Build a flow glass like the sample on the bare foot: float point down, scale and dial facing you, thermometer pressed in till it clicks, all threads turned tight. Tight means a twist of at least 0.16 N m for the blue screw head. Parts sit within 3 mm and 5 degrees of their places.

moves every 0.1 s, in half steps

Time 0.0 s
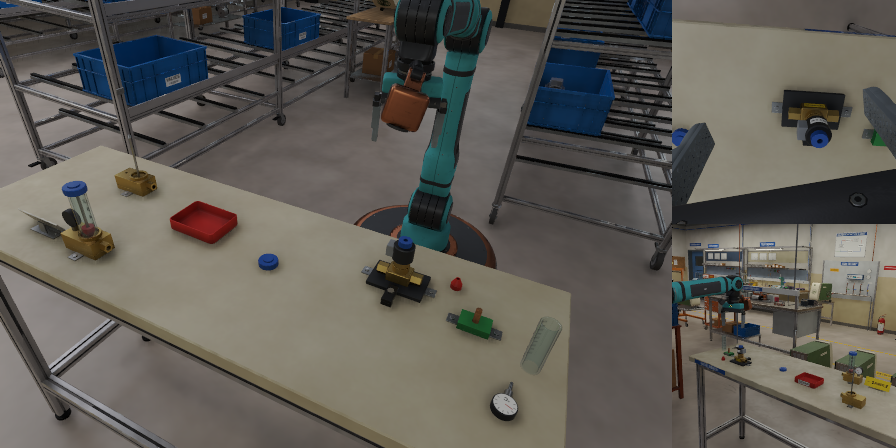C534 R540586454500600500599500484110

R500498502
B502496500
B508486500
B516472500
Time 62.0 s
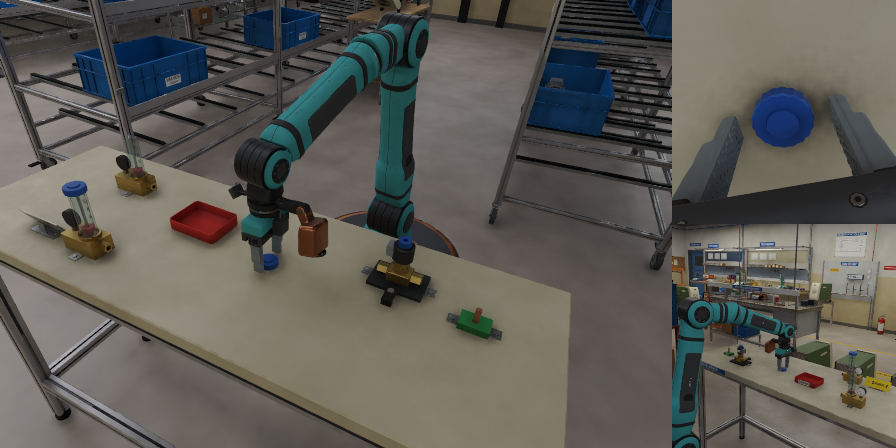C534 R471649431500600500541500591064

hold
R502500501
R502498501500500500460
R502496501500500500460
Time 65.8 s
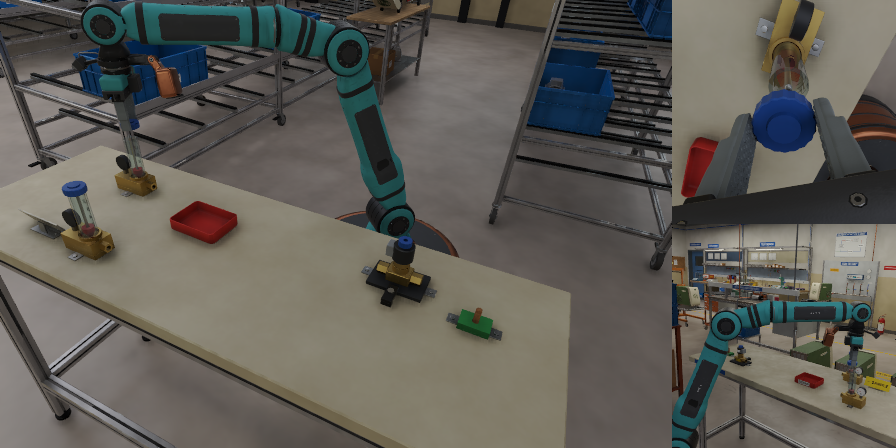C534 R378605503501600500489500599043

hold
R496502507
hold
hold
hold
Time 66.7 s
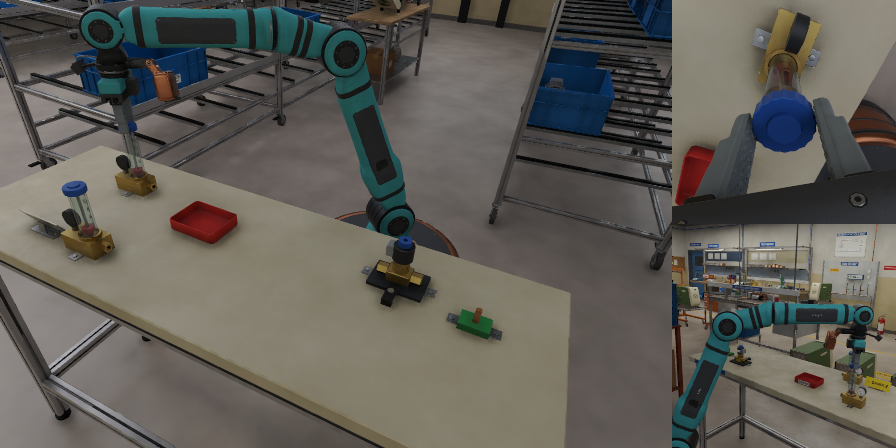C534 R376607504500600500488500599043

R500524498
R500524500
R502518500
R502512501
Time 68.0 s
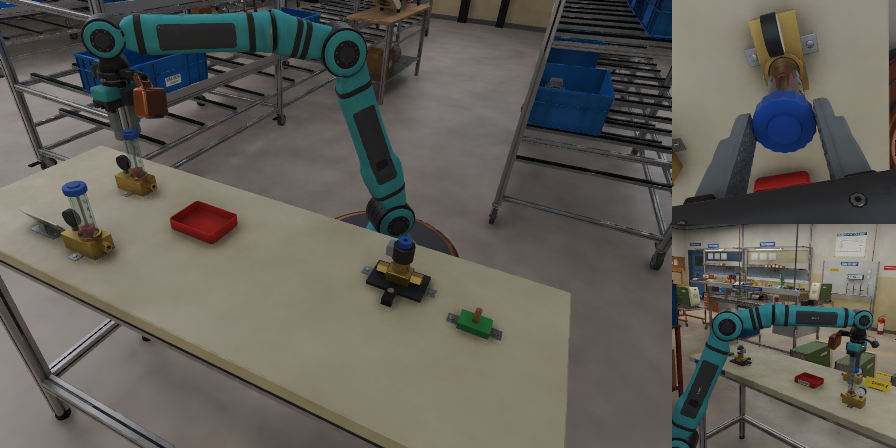C534 R376611504500600500552500585043

R500502502500646500500
R500502502500648500500
R500502502500648500500
R500502502500648500500
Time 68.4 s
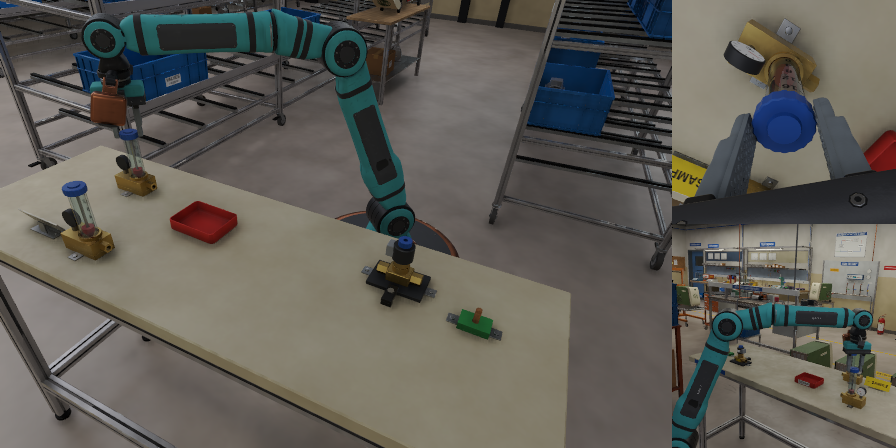C534 R376611504500600500598500522043

R500502502500648500500
R500502502500648500500
R500502500500648500500
R500502500500648500500
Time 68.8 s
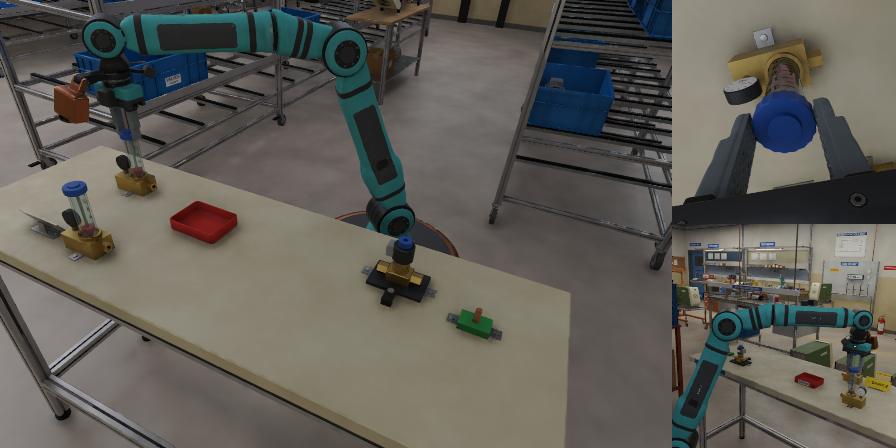C534 R376611504500600500584500445043

R500502500500648500500
R500502500500648500500
R500502500500648500500
R500502500500648500500
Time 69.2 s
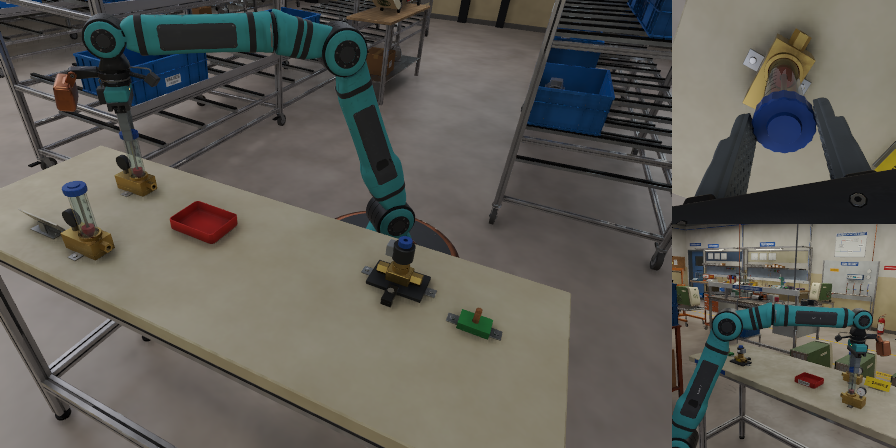C534 R376612504500600500519500402043

R500502500500648500500
R500502500500648500500
R500502500502648500500
R498502500502648500500
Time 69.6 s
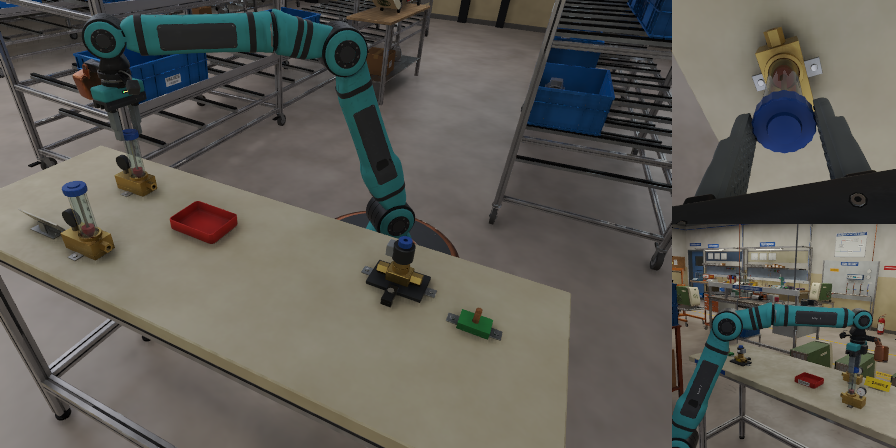C534 R376612503500600500443500418043

R498502500502648500500
R498502500502648500500
R499502502500648500500
R499502502500648500500
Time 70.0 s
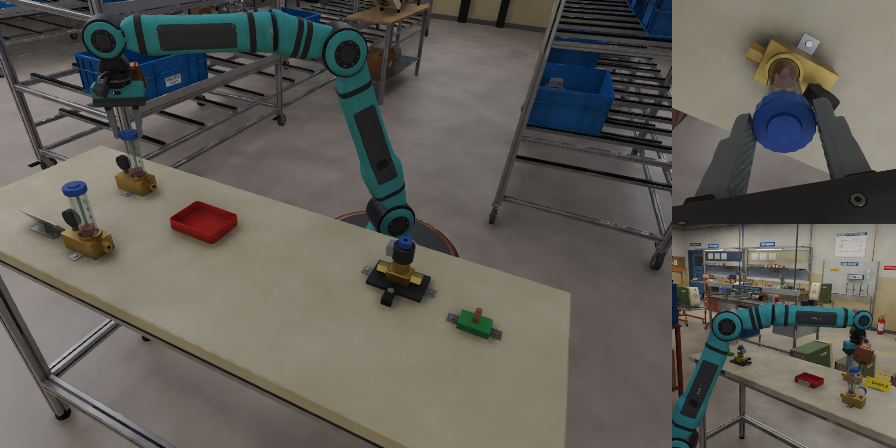C534 R376612503500600500401500484043

R499502502500648500500
R499502502500648500500
R499502502500648500500
R499502502500634500500
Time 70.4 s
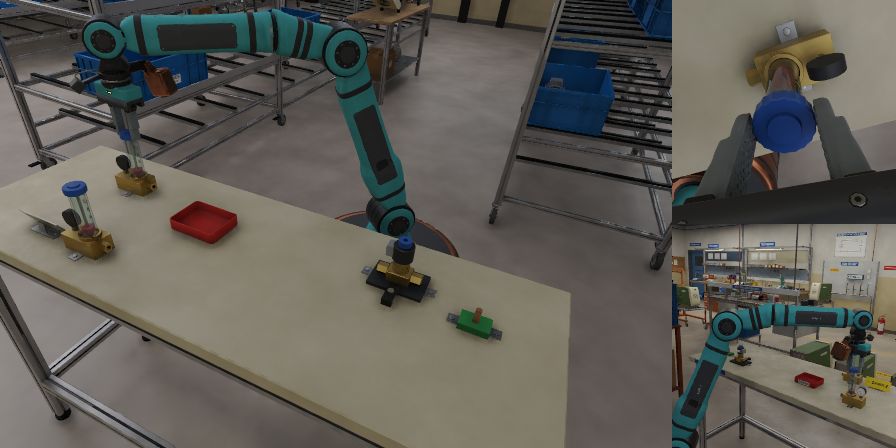C534 R376612503500600500420500560043

R499502502500614500500
R500502502500580500500
hold
hold
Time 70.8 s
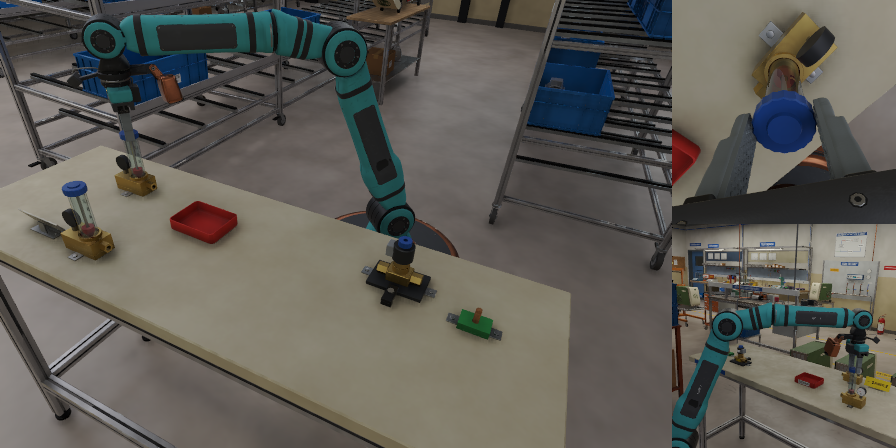C534 R376612503500600500452500588043

hold
hold
hold
R500502502500502500510
R500502502500502500509
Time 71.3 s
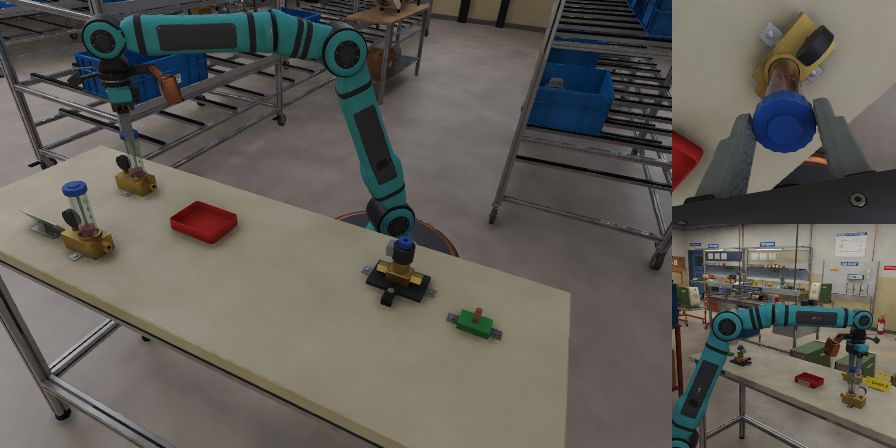C534 R376612503500600500453500588043

hold
hold
R502494501500492500500
R502496501500470500500
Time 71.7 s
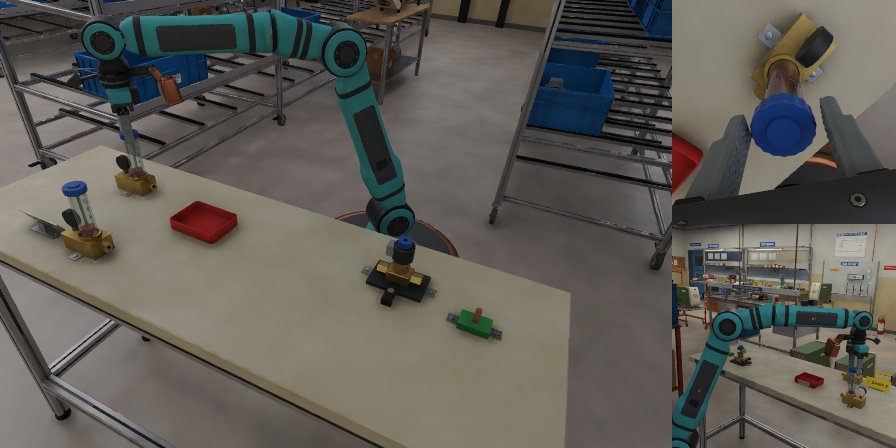C534 R376612504500600500453500588052

R502498501500440500500
R502498501500406500500
R502496501500378500500
R502496501500362500500
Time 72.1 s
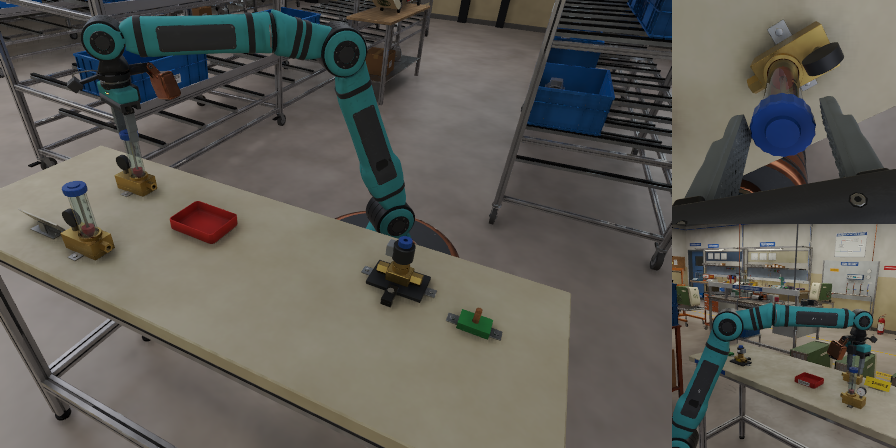C534 R376612503500600500421500561052

R502496501500356500500
R502496501500354500500
R502496501500354500500
R502496501498354500500
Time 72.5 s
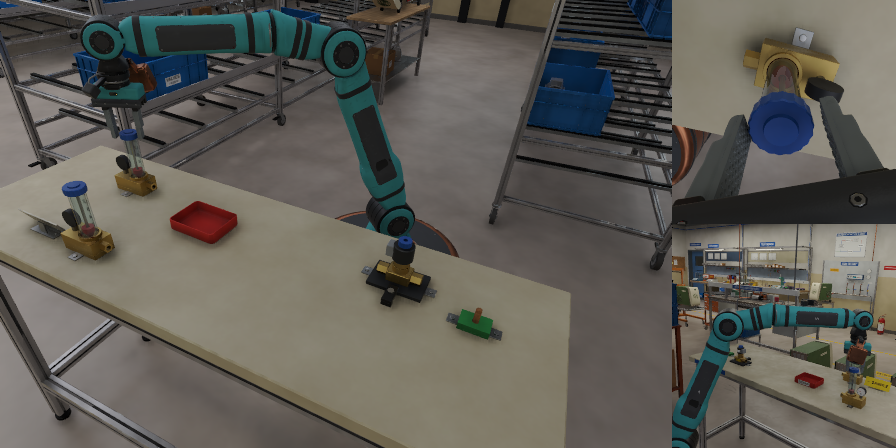C534 R376612503500600500401500487052

R502498501498354500500
R502498501498354500500
R502498501500354502500
R502496501500354502500
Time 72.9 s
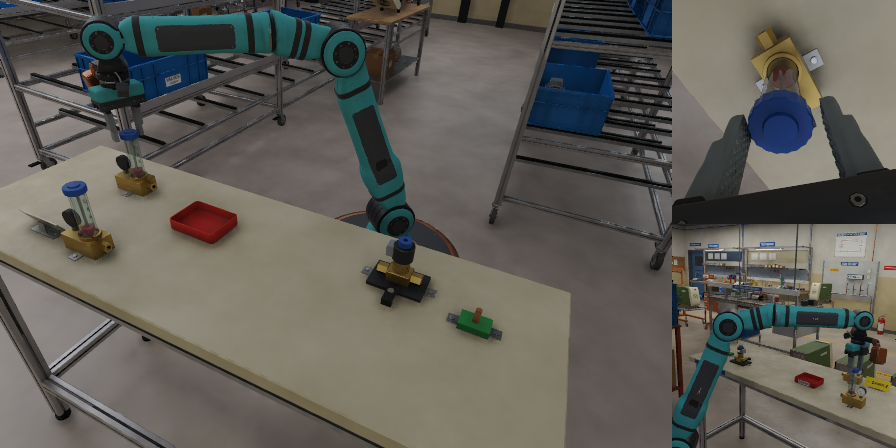C534 R376612503501600500440500420052

R502496501499354502500
R503496503498352500500
R503496503498352500500
R503496503500352500500
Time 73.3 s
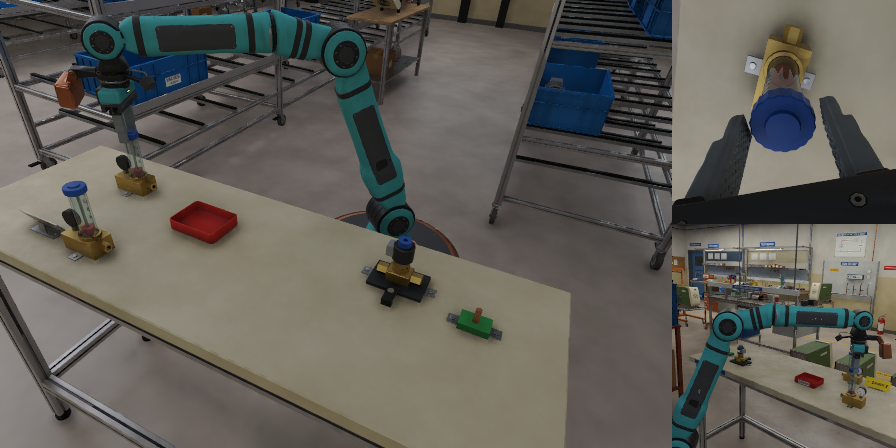C534 R376612503500600500516500401052

R502496501500354500500
R502496501500354500500
R502496501498354500500
R502496501498354500500
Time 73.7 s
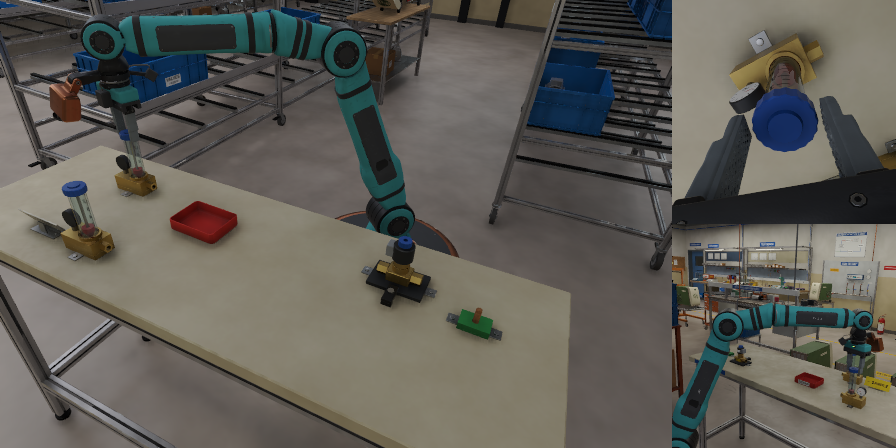C534 R376612503500600500582500443052

R502496501498354500500
R502498501500354500500
R502498501500354500500
R502496501500354500500
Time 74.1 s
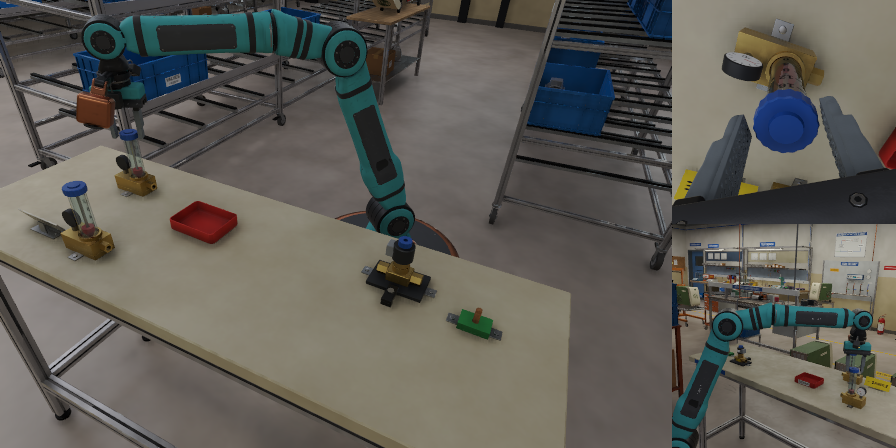C534 R376612503500600500598500519052

R502496501500352500500
R502496501500352500500
R502496501500352500500
R502496501500356500500
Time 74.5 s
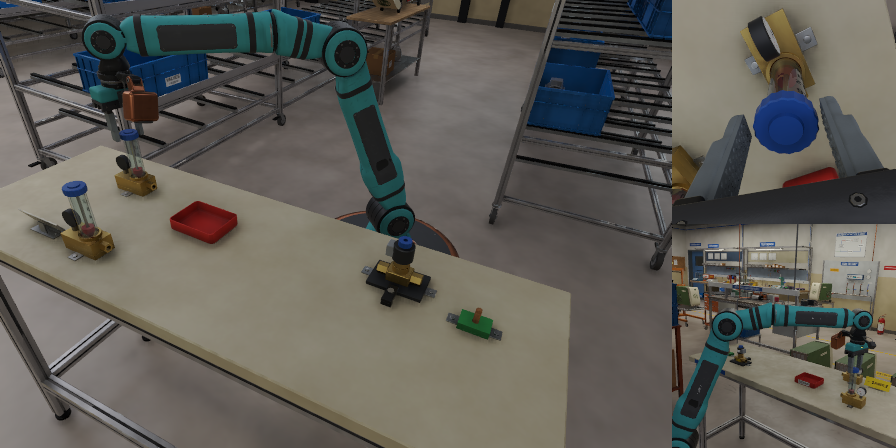C534 R376612503500600500554501584052

R502496501500372500500
R500498502502394500460
R500498502502430500460
R502498501500462500460
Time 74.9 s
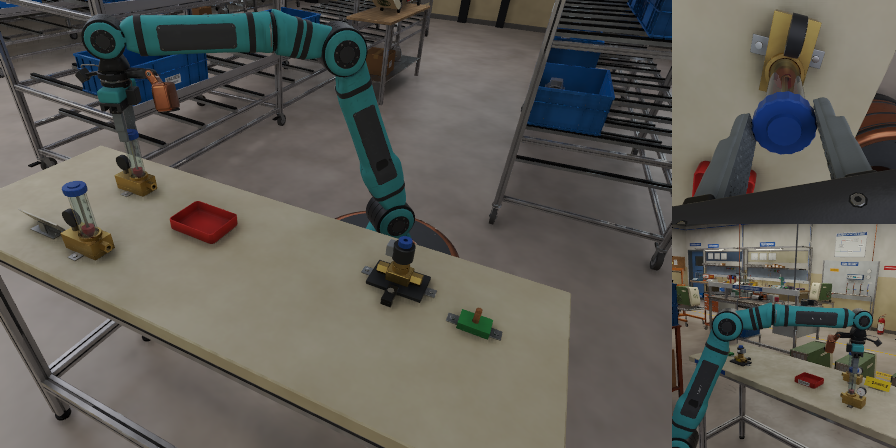C534 R376612504500600500495500600043

R502498501500484500490
R502498501500496500490
R502498501502500500490
hold
hold
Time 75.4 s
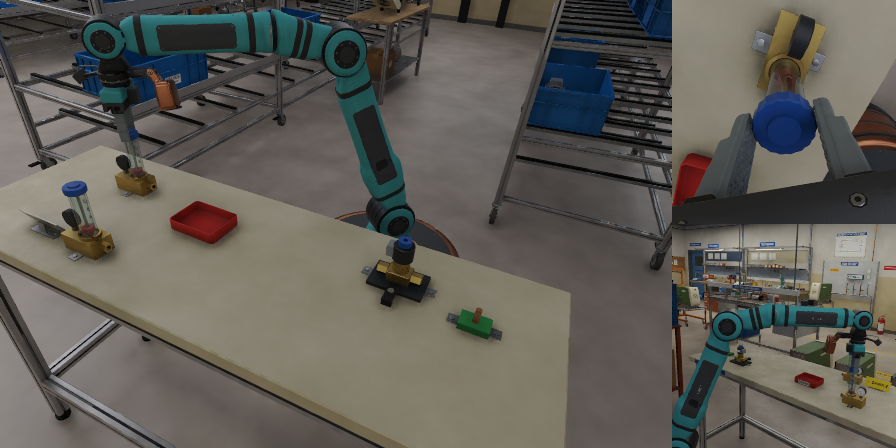C534 R376612504500600500488500599043

R502498501500500500500
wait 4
R502498501500524500500
R502498501500552500500
R502498501500590500500
R502498501500618500500
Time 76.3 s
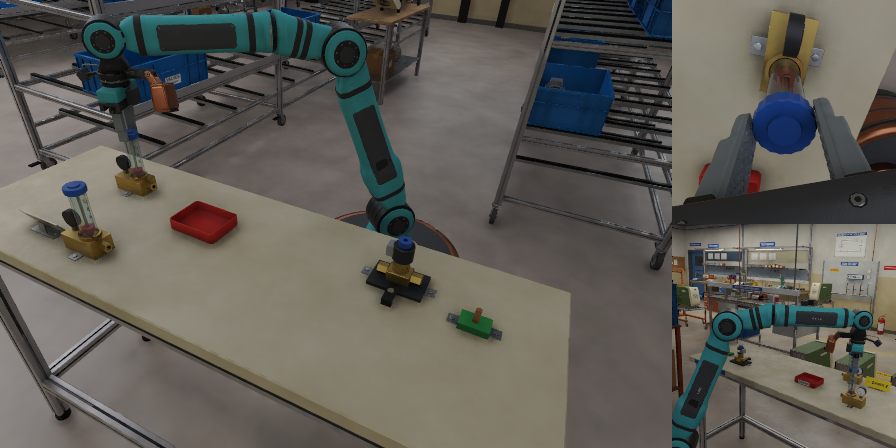C534 R376612504500600500510500599043

R502498501500636500500
R502498500500642500500
R502498500500646500500
R502498500500646500500
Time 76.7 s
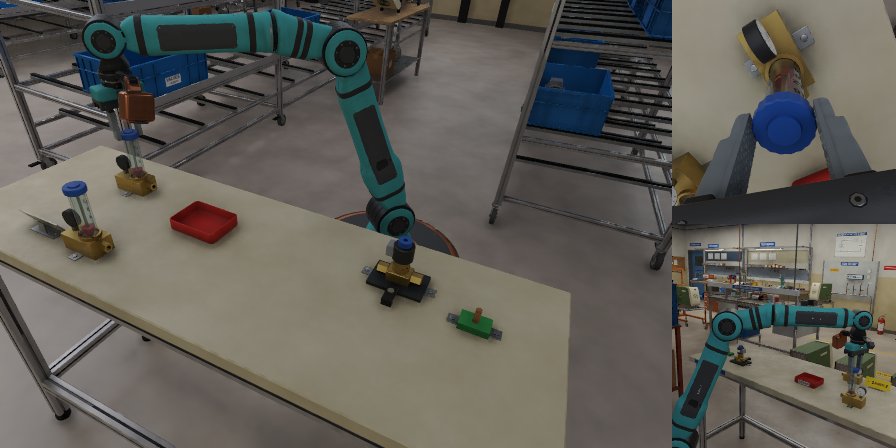C534 R376612504500600500575500566043

R500498500500646500500
R500498500500646500500
R500498498500646500500
R500498498500648500500
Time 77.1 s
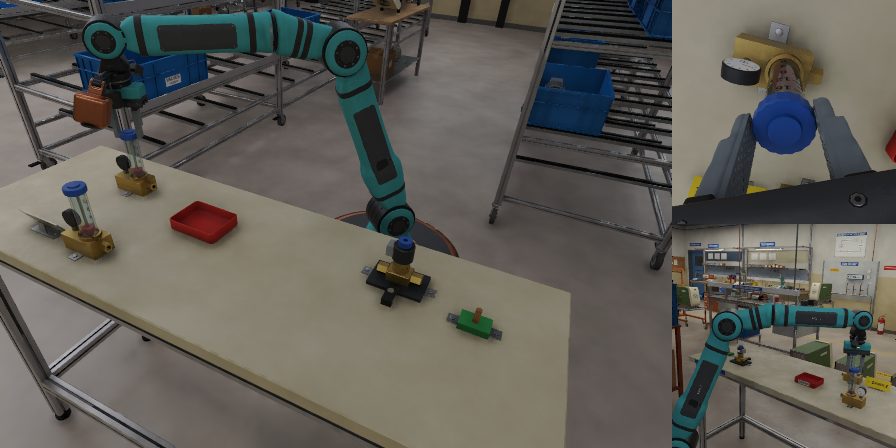C534 R376612504500600500600500492043

R500498498498648500500
R498498499498648500500
R498498499499646502500
R498498499499646502500
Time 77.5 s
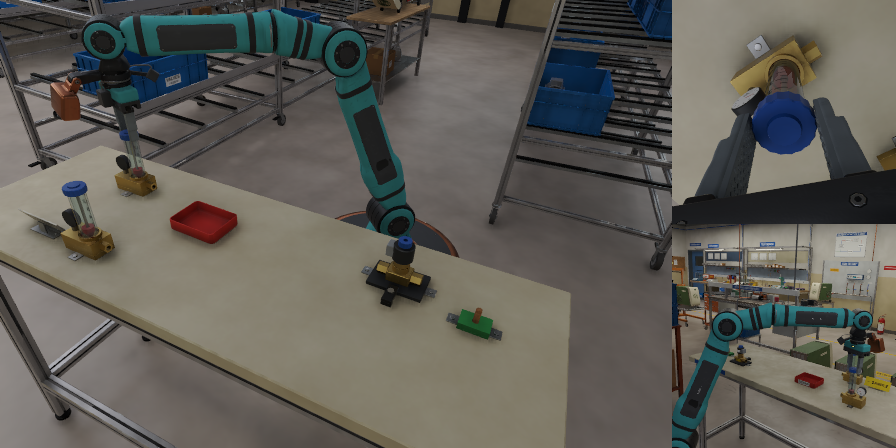C534 R376612504501600500563500422043

R498498499500646502500
R498498499500646502500
R496498501500646502500
R496498501500646502500
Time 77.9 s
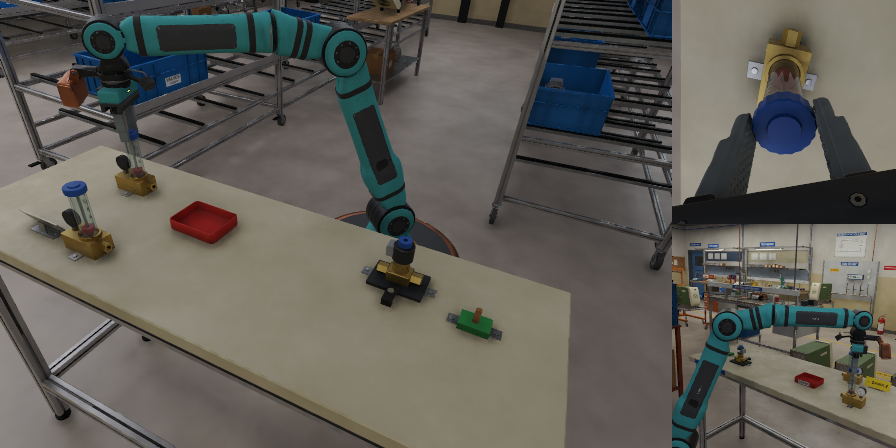C534 R377612504501600500489500401043

R496498501500648502500
R496498501500648502500
R496498501502648501500
R497498503502646501500
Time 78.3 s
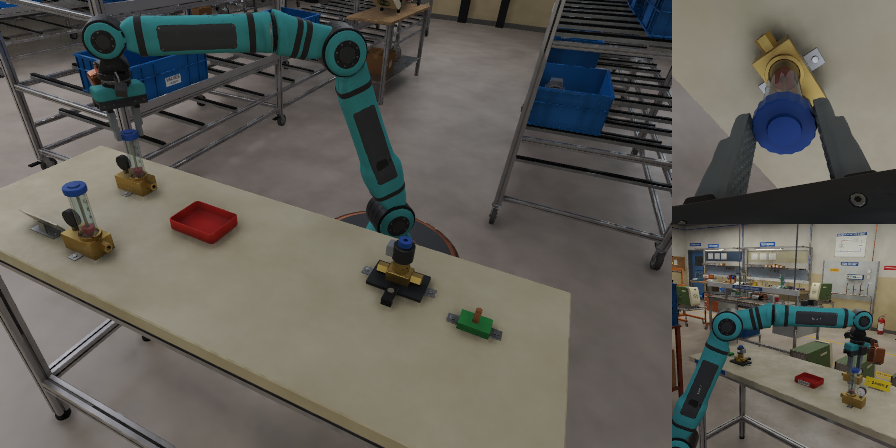C534 R376612503501600499420500439043

R499498502502646500500
R499498502502646500500
R499498502502646500500
R499498502502648500500
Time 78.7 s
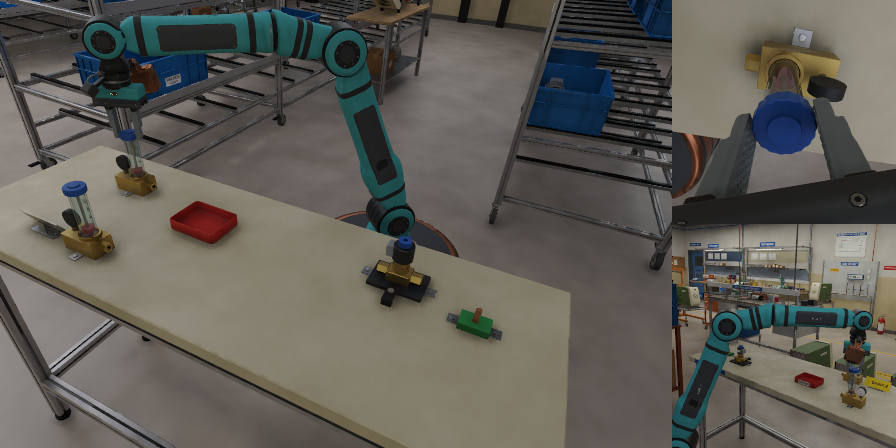C534 R376612503500600500401500515043

R499498502500646500500
R499498502500634500500
R500498502500612500500
R500498502500578500500
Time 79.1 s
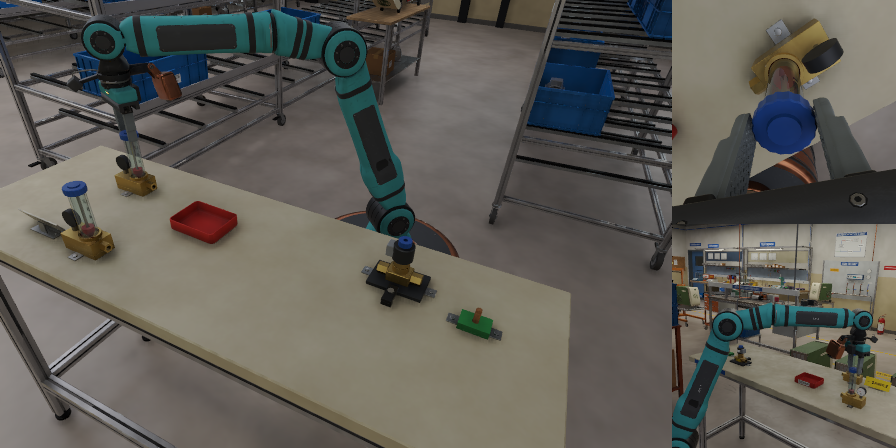C534 R376612503500600500437500578043

R500498502500544500500
hold
hold
hold
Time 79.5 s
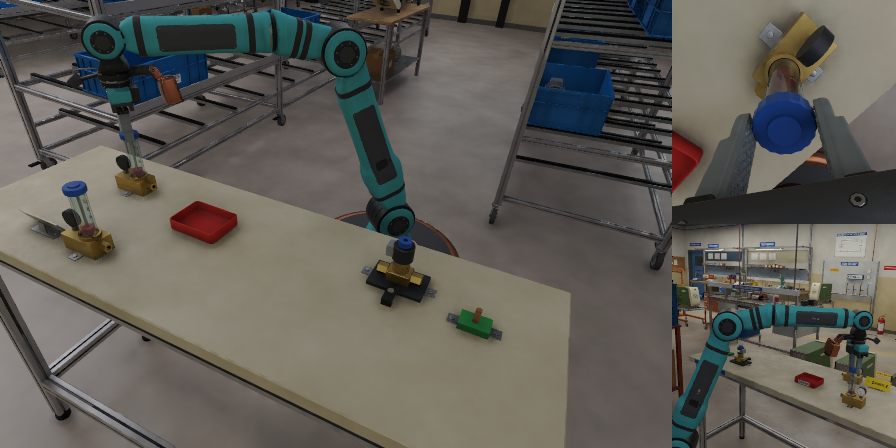C534 R376612503500600500453500588043

hold
R500498502500500500510
R500498502500500500509
hold
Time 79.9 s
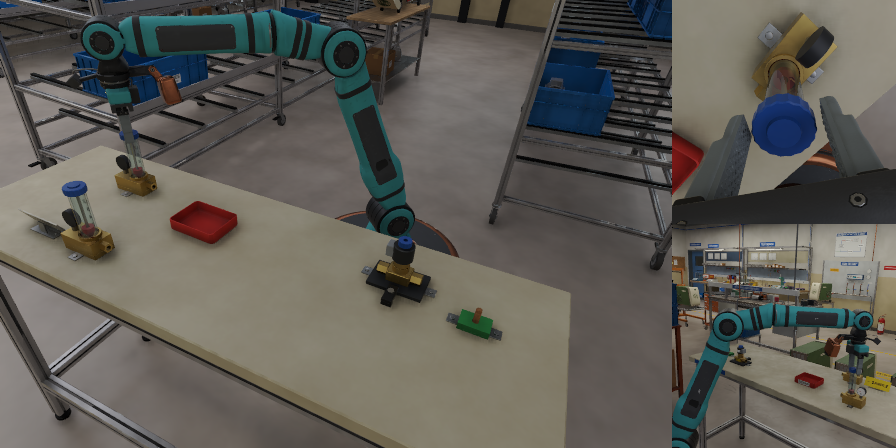C534 R376612503500600500454500589052

R503496503500482500500
R503496503500456500500
R502496501500420500500
R502498501498390500500
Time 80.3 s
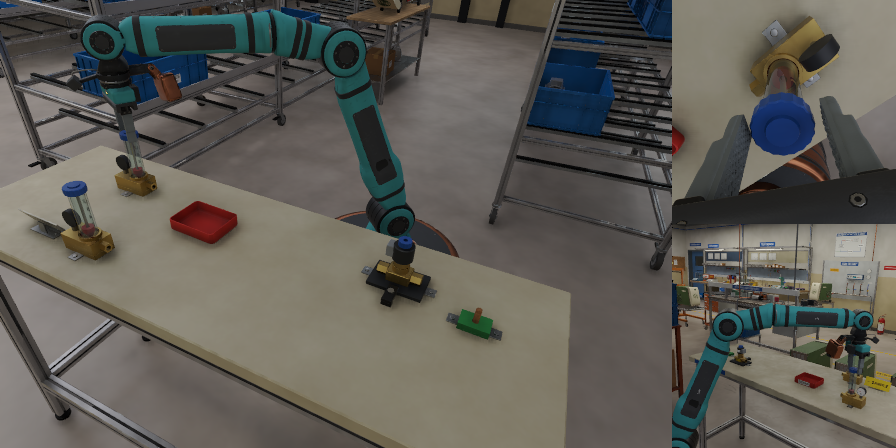C534 R376612504500600500433500574052

R502498501498370500500
R502498501500360500500
R502496501500356502500
R502496501500354502500
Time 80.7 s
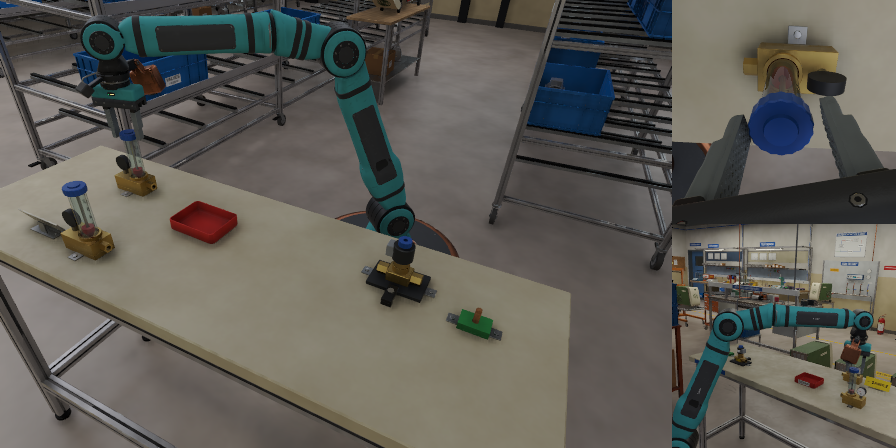C534 R376612503500600500400500508052

R502496501500352500500
R502496501500352500500
R502498501500352500500
R502498501498354500500
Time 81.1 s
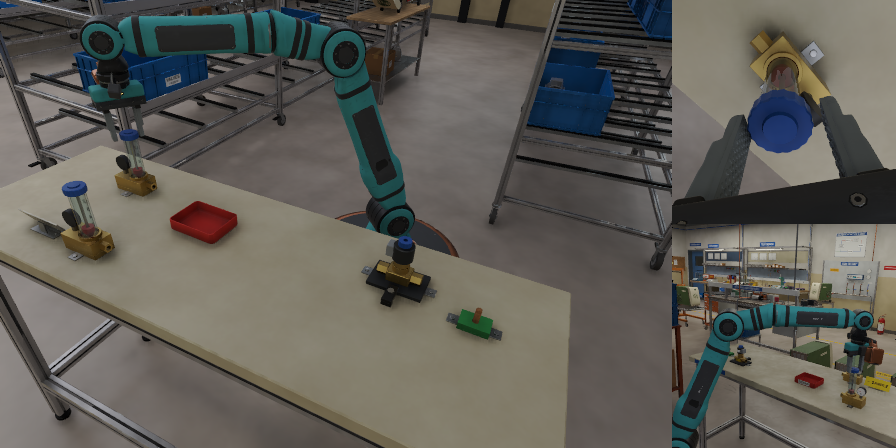C534 R376612503501600500426501433052

R504496501498354500500
R502496501498354500500
R502496501499354502500
R502498501499354502500
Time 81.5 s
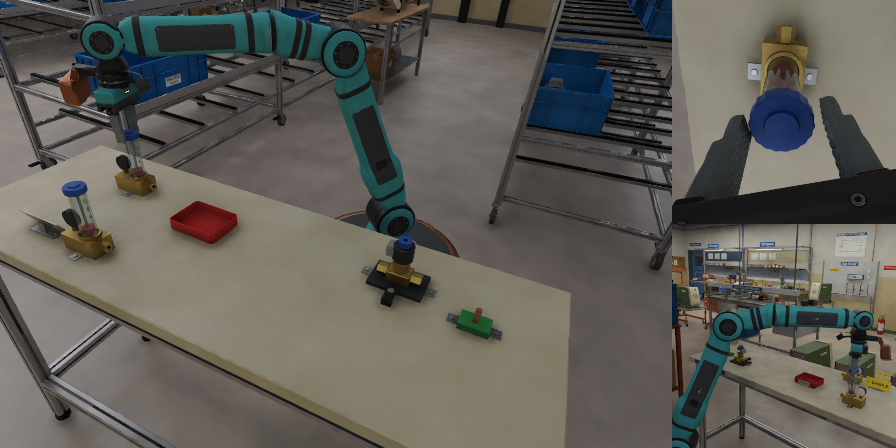C534 R376612503500600500496500400052

R503498503498354500500
R503496503500354500500
R502496501500354500500
R502496501498352500500
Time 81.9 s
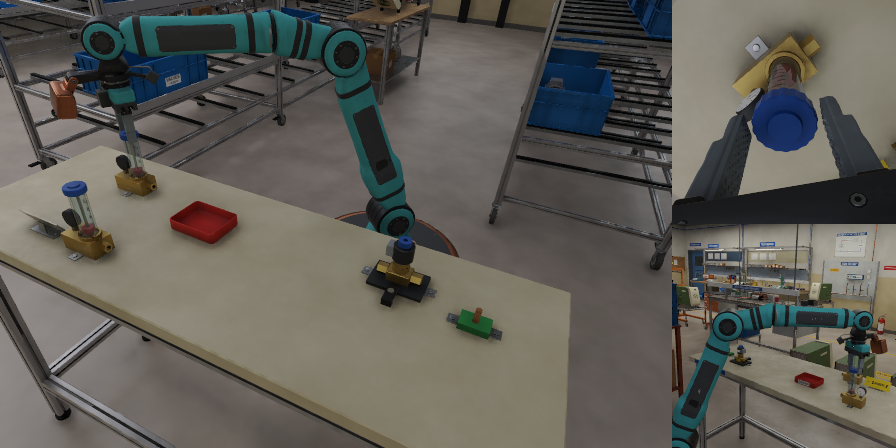C534 R376612503500600500569500427052

R502496501498352500500
R502498501498352500500
R502498501500354500500
R502498501500354500500
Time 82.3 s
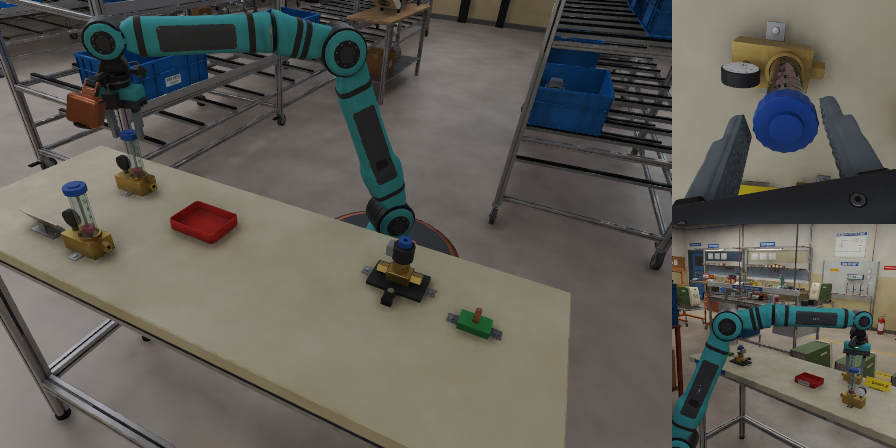C534 R376612503500600500600500499052

R502496501500354500500
R500496502500354500500
R502496501500354500500
R502496501500354500500
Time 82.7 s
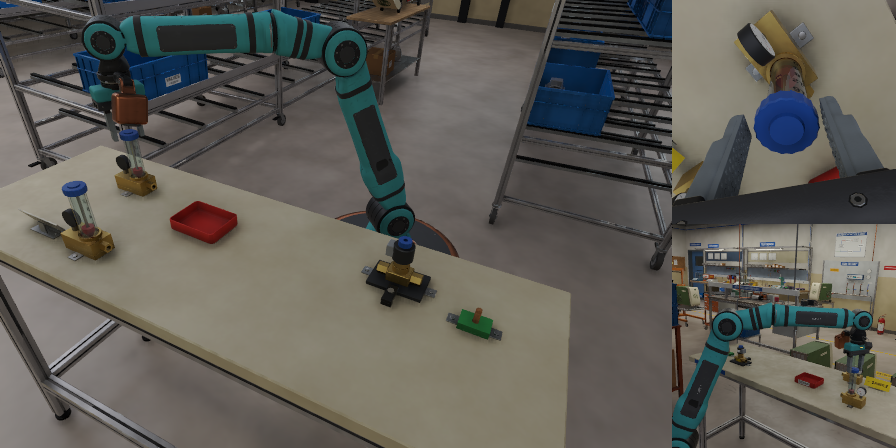C534 R376612503500600500570500571052

R502496501500354500500
R502496501500362500500
R502498501500380500500
R502498501502410500460
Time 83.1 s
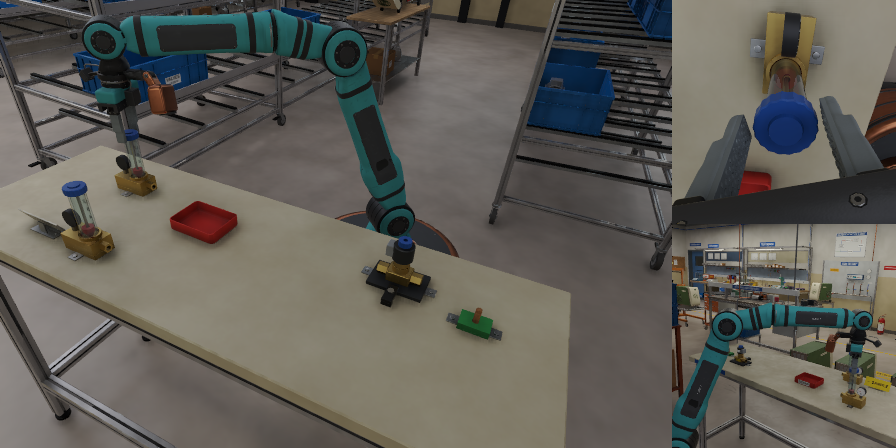C534 R376612503500600499505501600052

R502498501502446500460
R502496501502474500460
R502496501500492500490
R502496501500498500490
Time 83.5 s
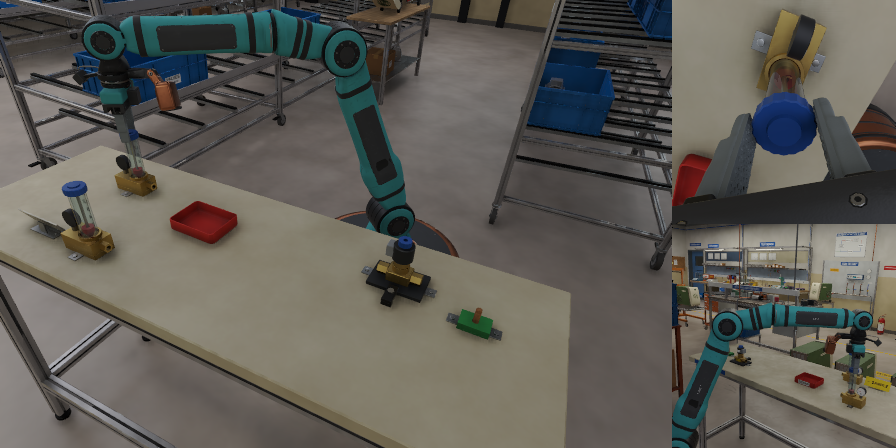C534 R376612504500600500488500599043

R502496501500500500490
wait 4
R502496501500526500500
R502496501500554500500
R502496501500590500500
R502496501500618500500
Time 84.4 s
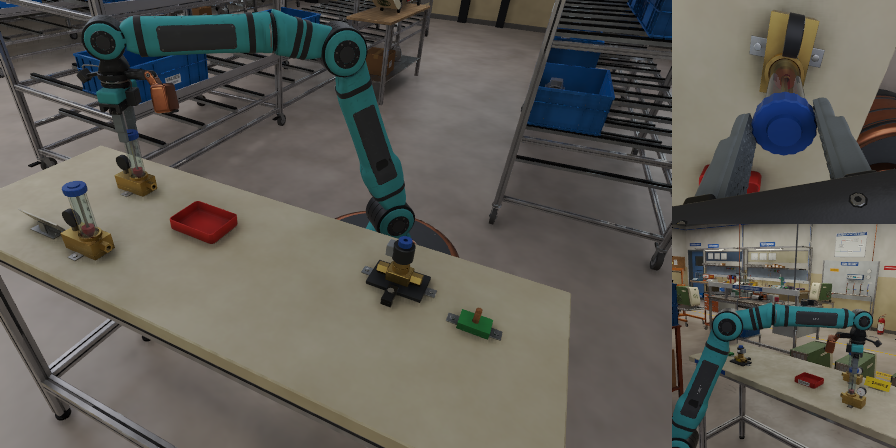C534 R376612504500600500510500599043

R502496501500634500500
R502496500500642500500
R502496500500646500500
R502496500500646500500
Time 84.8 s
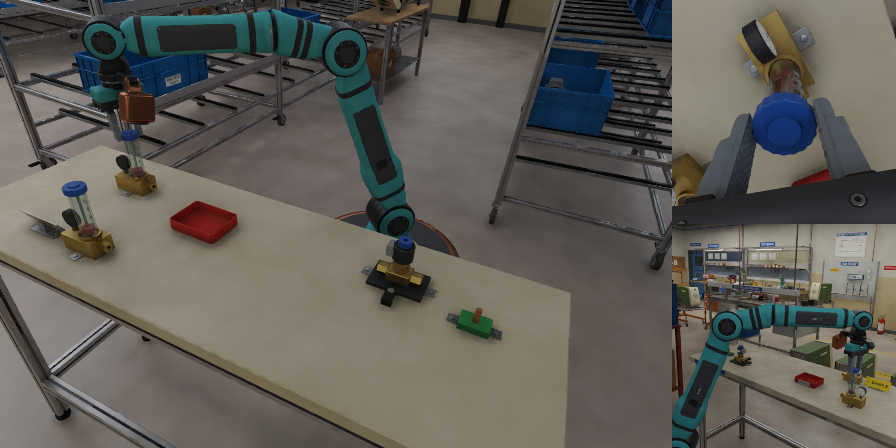C534 R376612504500600500575500566043

R500496500500646500500
R500496500500646500500
R500496498500648500500
R500498498498648500500
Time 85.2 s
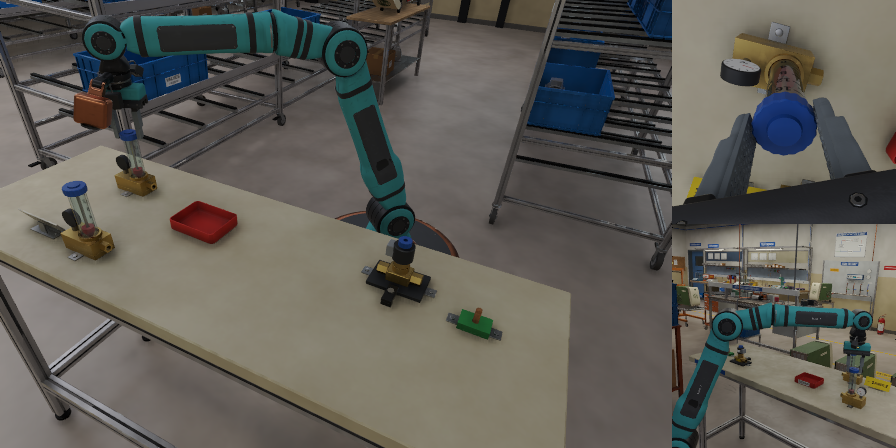C534 R376612504500600501600500492043

R500498498498648500500
R498498499498646500500
R498498499498646500500
R498498499499646502500
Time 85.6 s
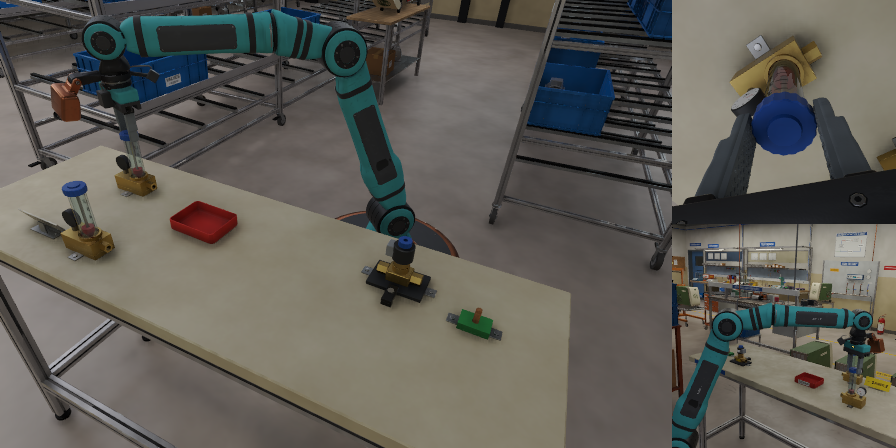C534 R376612504501600500563500423043

R498498499500646502500
R498498499500648502500
R496498501500648502500
R496498501500648502500
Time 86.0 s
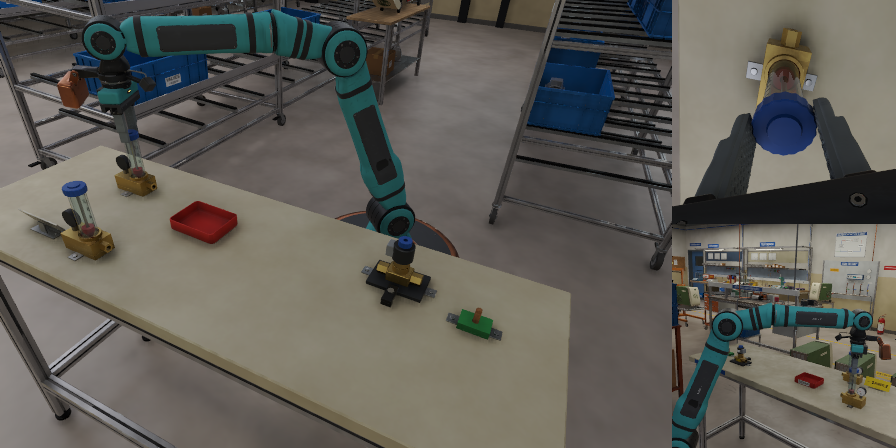C534 R377612504501600500488500401043

R496498501502646501500
R496498501502646501500
R497498503502646501500
R497498503502646500500
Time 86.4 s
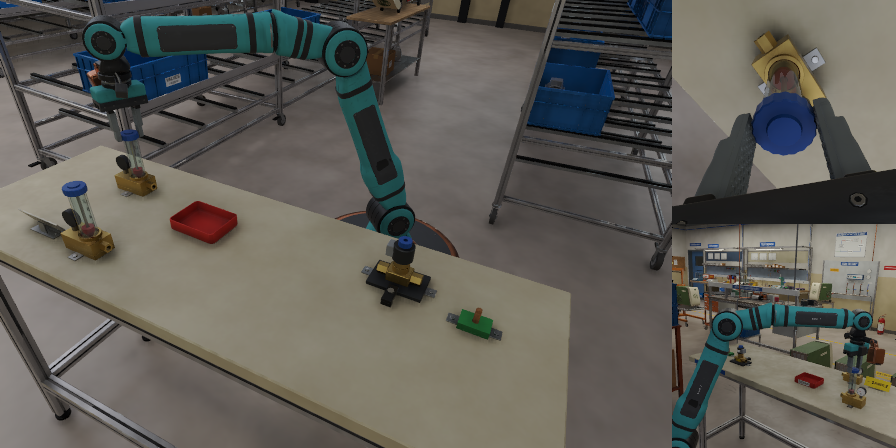C534 R376613503500600499421500439043

R499498502502646500500
R499498502502648500500
R499498502502648500500
R499498502502648500500
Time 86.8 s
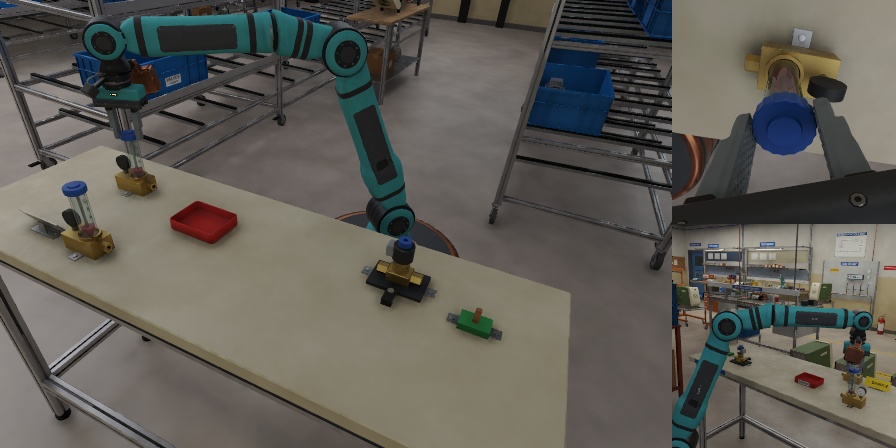C534 R376613503500600500401500515043

R499498502500646500500
R499498502500632500500
R500498502500612500500
R500498502500578500500
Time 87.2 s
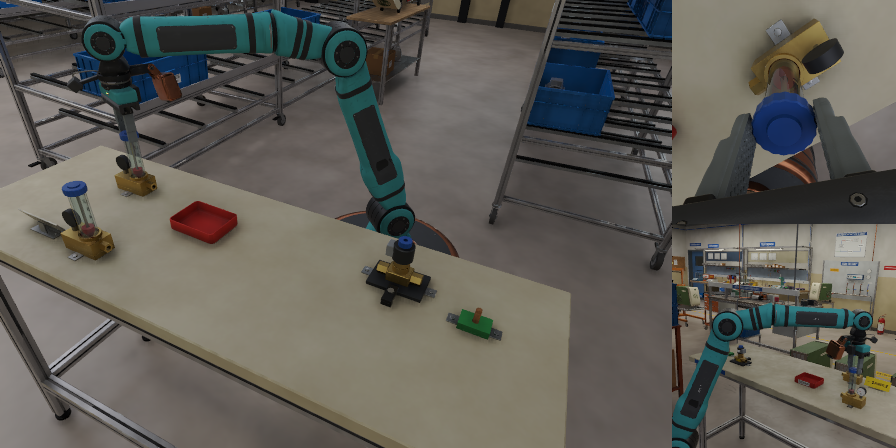C534 R376613503500600500437500578043

R500498502500544500500
hold
hold
hold
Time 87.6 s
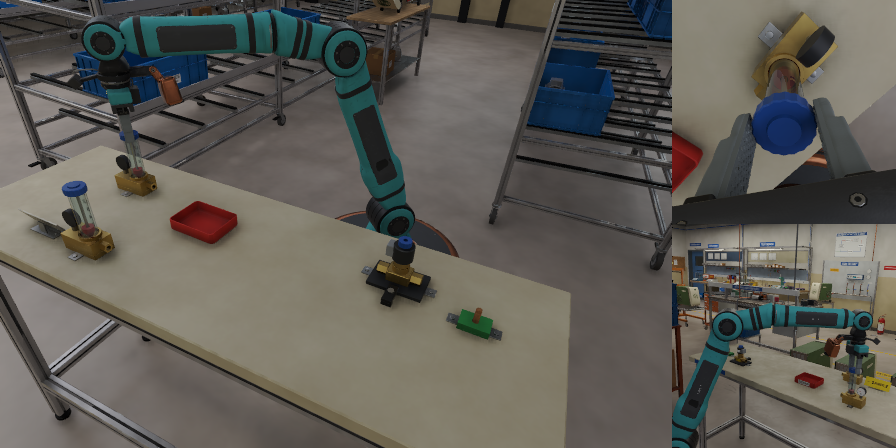C534 R376613503500600500453500588043

hold
R500498502500500500510
hold
hold
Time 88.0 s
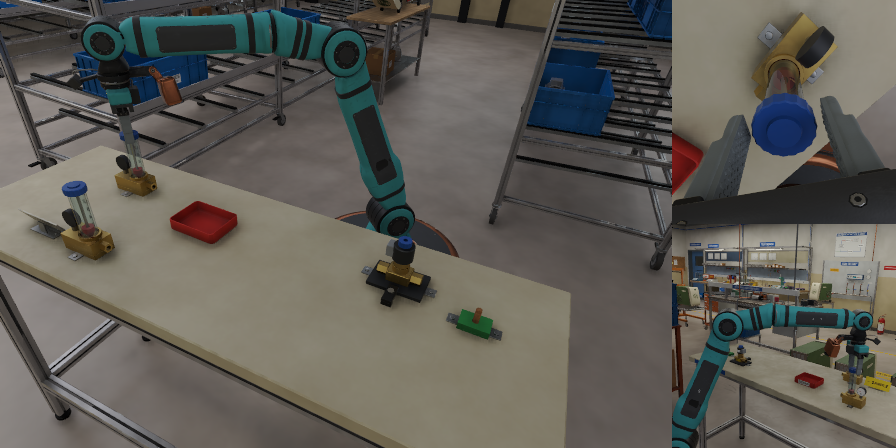C534 R376613503500600500454500589053

hold
hold
R502496501500482500500
R502496501500456500500
R502496501500422500500
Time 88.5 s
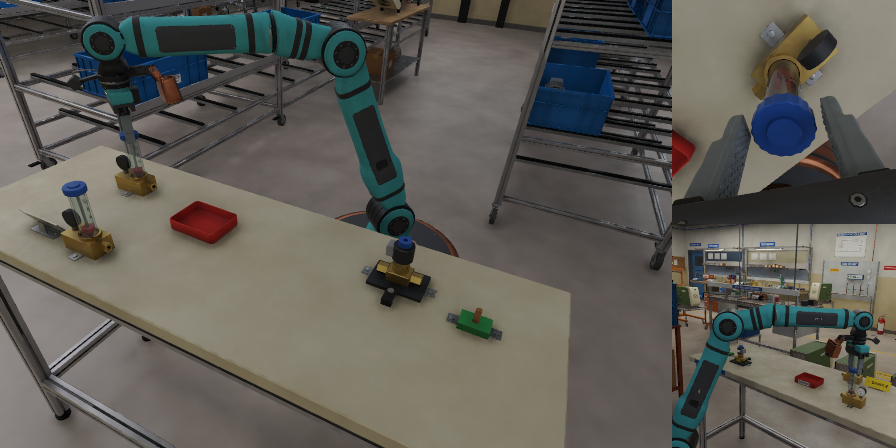C534 R376613503500600500443500582053

R502496501498390500500
R502496501498370500500
R502498501500358500500
R502498501500354500500
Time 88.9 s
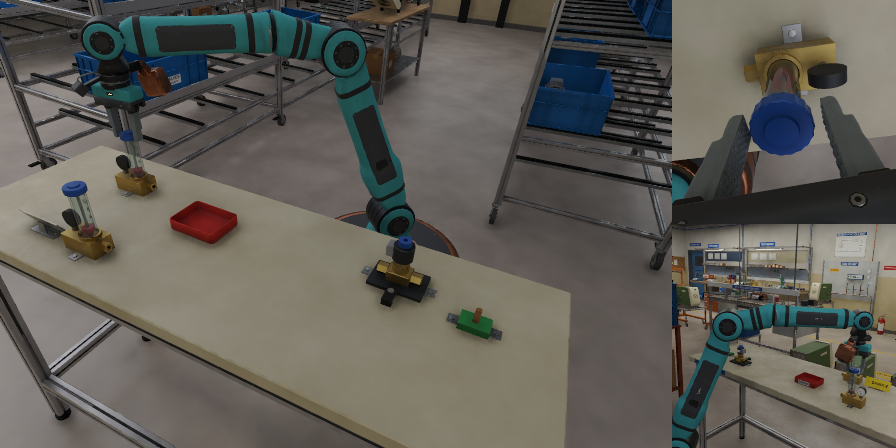C534 R376613503500600500404500527053

R502498501500354502500
R502496501500354502500
R503496503499354502500
R503496503500354500500
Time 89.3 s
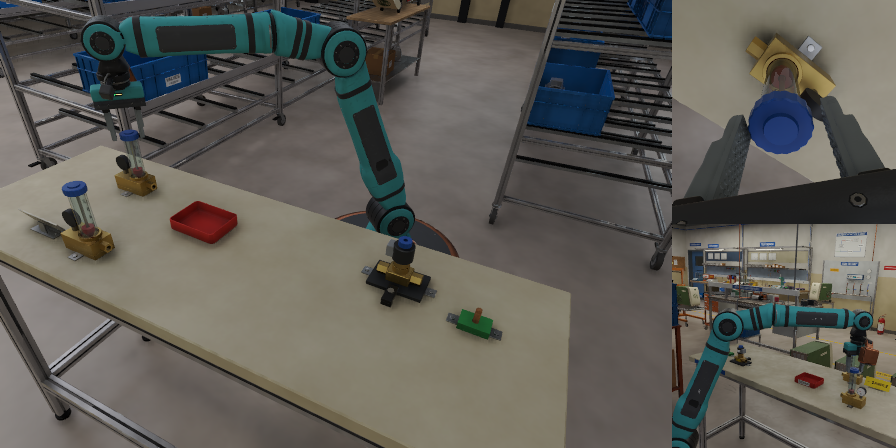C534 R376613503500600500414500450053

R502498501500354500500
R502498501500354500500
R502498501498352500500
R502496501498352500500
